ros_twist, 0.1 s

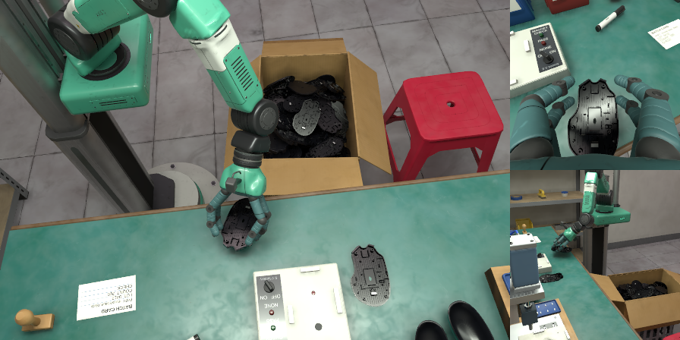R 354 -457 812, -29 -69 -67, -92 39 0, 57, tips 18 -37 147, 18 37 147, -18 41 147, -18 -42 147. Camera 443 -806 1641, -4 51 -86, 99 -8 -9

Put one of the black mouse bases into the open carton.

twist: {linear: {x: 0.102, y: 0.118, z: 0.051}, angular: {x: -0.04, y: 0.07, z: 0.74}}
gripper: {position: 0.057}
thumb: {thumb_x: 0.000, thumb_y: 0.000, thumb_z: 0.000}
index: {index_x: 0.000, index_y: 0.000, index_z: 0.000}
middle: {middle_x: 0.000, middle_y: -0.010, middle_z: 0.000}
ring: {ring_x: 0.000, ring_y: 0.013, ring_z: -0.006}
